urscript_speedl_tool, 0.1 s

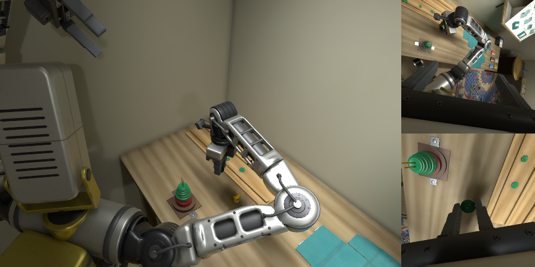R 63 601 545, 1 100 0, 48 0 88, 27. L -203 173 486, 68 70 -20, 42 -59 -69, 110. Base. Camera 754, 0 64 77, 100 0 0

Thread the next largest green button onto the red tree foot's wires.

speedl(in_tool([0.169, -0.126, -0.036, 0.03, 0.02, -0.64]), a=5) # right
rq_move(207) # right
speedl(in_tool([0.000, 0.000, 0.000, 0.00, 0.00, 0.00]), a=5) # left
rq_move(0) # left
set_base([0.000, 0.000, 0.00])
